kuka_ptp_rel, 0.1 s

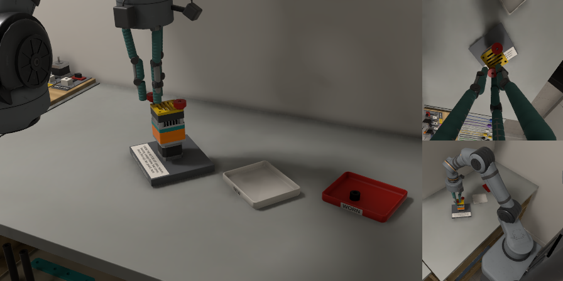R joints 32 -39 33 96 -16 59 -156, 578 -33 148, 0 -1 -100, -52 -85 1, 23. Torso joints 817. Base. Camera -217 -584 535, 78 42 -46, 46 -89 -3

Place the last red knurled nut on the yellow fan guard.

PTP_REL {A1 0.05, A2 -0.05, A3 0.18, A4 0.00, A5 0.06, A6 -0.21, A7 -0.42}
GRIP(14.6)
